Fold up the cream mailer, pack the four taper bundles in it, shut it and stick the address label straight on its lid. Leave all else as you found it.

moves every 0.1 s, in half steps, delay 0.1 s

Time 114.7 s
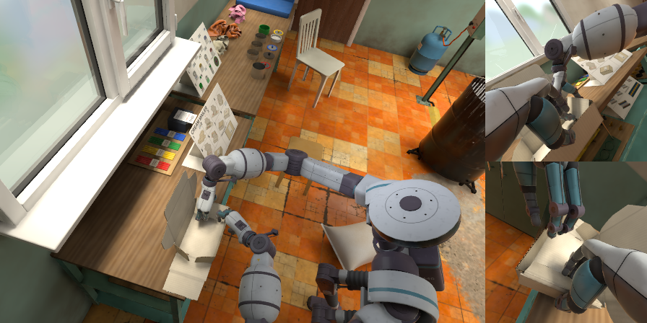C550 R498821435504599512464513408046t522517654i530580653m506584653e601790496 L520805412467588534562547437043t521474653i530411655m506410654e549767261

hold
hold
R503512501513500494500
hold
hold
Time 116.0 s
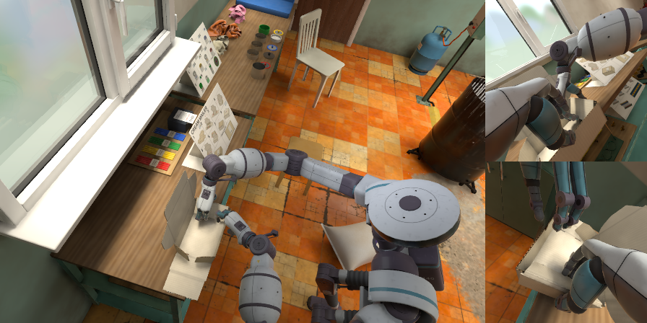C550 R498821435503600509464510407046t521517653i530581653m506585654e602791497 L518799407467588534562547437053t521479653i530405655m506405654e552761254

R502504504496500500500t499514498i500497499 L454480449509490472500t500511500i500489500m500489500
R500504504494500501500t499513498m500495498 L452490450509488467500t500511500i500489500m500489500e524470457
R502502504492500502500t499512499i500497500e511504508 L450490451510488464500t500511500i500490500m500489500
R502500504491500504500t499511499 L452488450510488464500t500511500i500490500m500489500
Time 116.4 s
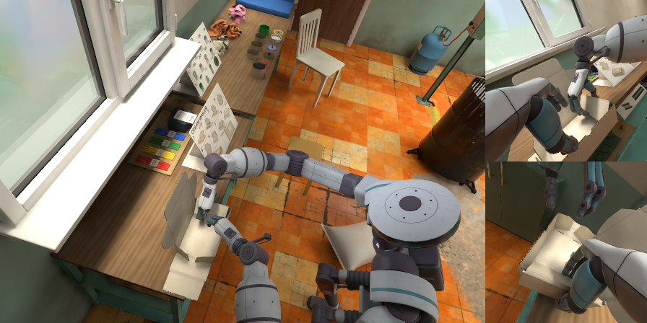C550 R498821435501600503464504407047t521517653i530582654m506586654e604793498 L510795396483591537575537445081t521492653i530391655m506391654e557755246

Rt499510499 L452490450510488464500t500512500i500489500m500489500
L451494448510488466500t500511500i500492500m500489500
Rt499509499 L451502448514488469500t500511499i500491499m500490500
Rm500494498 L455510448517488470500t500508499i500492499m500491500e524498471
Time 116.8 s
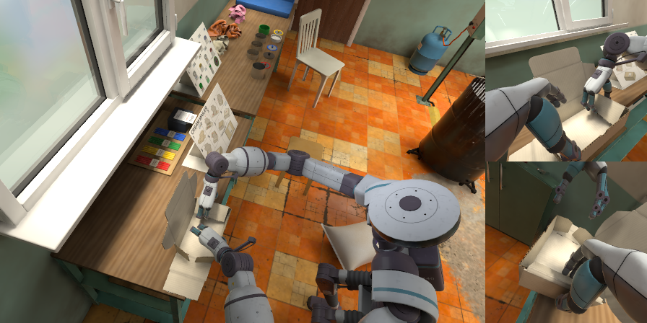C550 R498820436500600500464500407047t520518653i530583655m506587655e605793499 L501794386502590544586521454110t521508653i530378655m506377655e561753240

L457520447520488473500m500495500e528504467
L457524447523488474500
L457530447526488475500
L458530449526490475500
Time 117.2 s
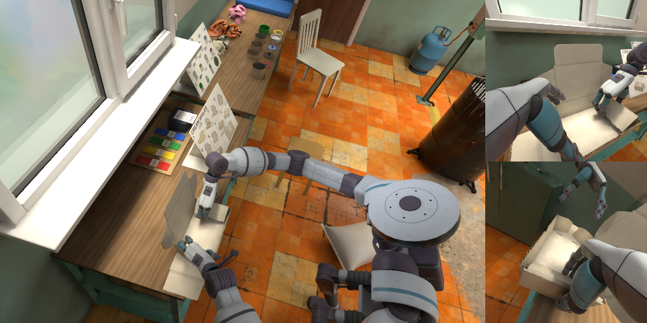C550 R498820436500600500464500407047t520518653i530583655m505587655e605793499 L493797376514580558593510464119t521513652i530371654m506370655e567755234

L462534454526490476500
Rt500508500 L465536464529492477500
L474546483531494481500
L482556504533498486500e503556507
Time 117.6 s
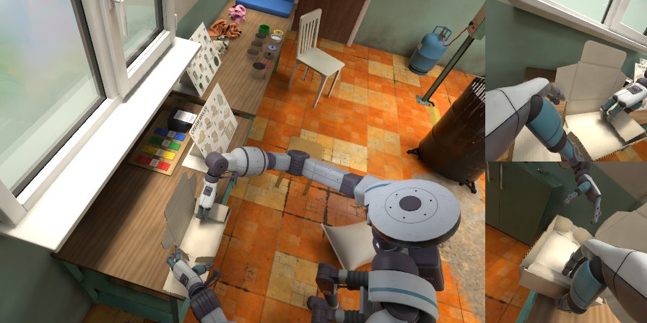C550 R498820436500600500464500407047t520518653i530583655m505587655e605793499 L486803368522565573596500471119t521514652i530371654m506370655e571761231

L488560517534500488500e501572515
L488558517534498488500e504582518
L492542511525498492500e506562513
Le504530505
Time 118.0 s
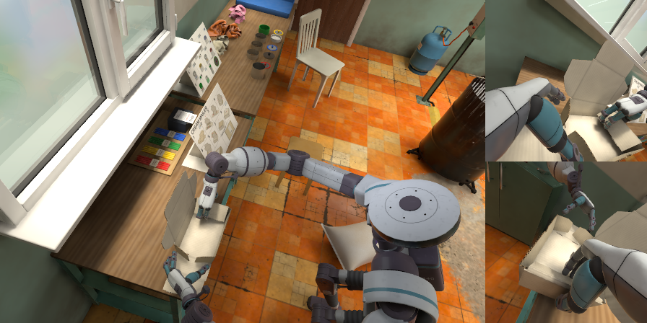C550 R498820436500600500464500407047t520518653i530583655m505587655e605793499 L484814371526545586596499471119t521514652i530371654m506370655e571775234

hold
hold
hold
hold
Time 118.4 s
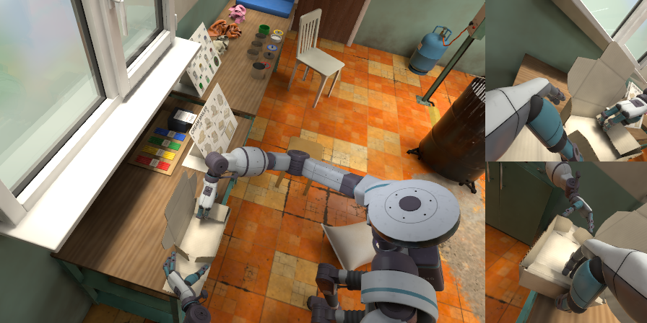C550 R498820436500600500464501407047t521517653i530583655m505587655e605793499 L483815371526542587596500471119t521514652i530371654m506370655e571776234

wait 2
Li500499500
Lt500505498i500493497m500497498
Lt498515493i500485492m500488493
Lt501525485i500474482m500483489
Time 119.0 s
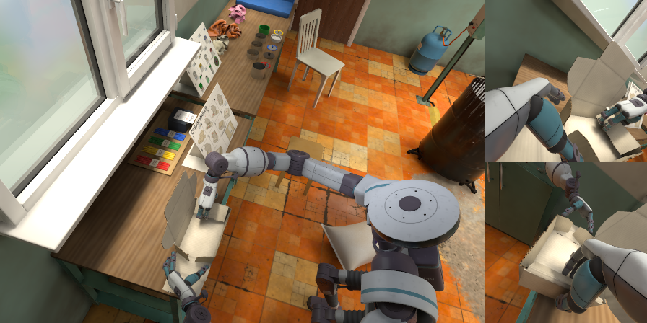C550 R498820436500600500464501407047t520517653i530583655m505587655e605793499 L484815371526542587596500471119t521519649i530367652m506366652e571776234

Lt501524483i500474480m500476482
Lt498515486i500484485m500485486
Lt500507493i500492491m500490491
Lt500502496m500494495
